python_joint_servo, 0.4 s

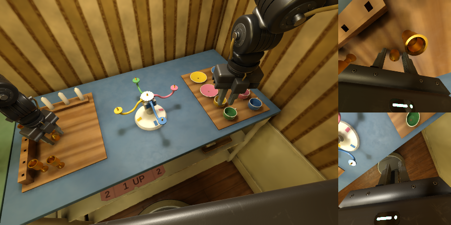R joints 129 35 -118 132 -66 20 12, 410 -235 1011, 0 0 -100, -14 -99 0, 22. L joints 96 49 -125 95 -59 1 17, 506 412 786, 0 0 -100, 88 -47 0, 44. Torso joints 692. Base. Camera 123 -12 1379, 59 -9 -80, -16 -99 0
right.servo_j([2.243, 0.606, -2.060, 2.300, -1.149, 0.351, 0.206])
right.gripper.move(0.022)
left.servo_j([1.679, 0.854, -2.180, 1.657, -1.037, 0.023, 0.298])
left.gripper.move(0.044)
torso.move(0.692)
base.move(0.000, 0.000, 0.000)

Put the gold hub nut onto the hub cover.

left.servo_j([1.679, 0.855, -2.180, 1.659, -1.038, 0.022, 0.298])
left.gripper.move(0.000)
